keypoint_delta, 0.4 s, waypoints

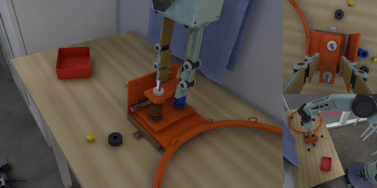R 93 323 468, 0 100 0, -59 0 80, 58. Camera 465, 3 62 78, 100 -5 0

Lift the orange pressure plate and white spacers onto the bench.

R500500500489500515513500483
